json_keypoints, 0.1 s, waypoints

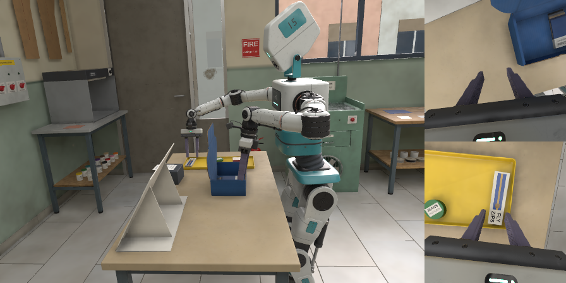R 600 -328 842, 2 17 -99, 99 -16 0, 50. L 345 280 947, 17 -5 -99, -26 -97 0, 60. Base. Camera 448 1474 1427, 1 -96 -27, -100 0 -5
{"right": {"points": [596.7, -347.9, 960.2, 565.2, -322.0, 842.2, 633.8, -333.2, 841.9]}, "left": {"points": [325.3, 285.2, 1065.2, 334.9, 241.4, 947.0, 355.4, 318.2, 946.9]}, "base": [0.0, 0.0, 0.000]}

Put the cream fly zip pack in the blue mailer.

{"right": {"points": [596.4, -347.1, 943.2, 565.0, -321.2, 825.1, 633.7, -332.0, 824.9]}, "left": {"points": [324.7, 286.3, 1065.2, 334.5, 242.3, 947.1, 355.0, 319.2, 947.0]}}
